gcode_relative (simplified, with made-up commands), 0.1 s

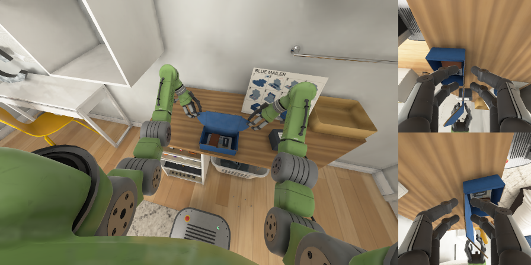R 623 -176 164, 4 49 -87, -98 18 5, 22, tips 19 -19 147, 18 19 147, -18 19 147, -18 -19 146. L 633 136 162, -5 -50 -86, 100 -1 -5, 22, tips 18 19 146, 18 -19 146, -18 -19 146, -18 19 147. Base. Camera 106 -31 720, 57 17 -81, 24 -97 -3

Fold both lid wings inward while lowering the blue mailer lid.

T1 G91 G1 X1.2 Y5.8 Z-1.4 A-0.2 B0.2 C-0.1 S21.4
T2 G91 G1 X0.3 Y-6.3 Z-1.8 A0.0 B0.0 C0.0 S22.2
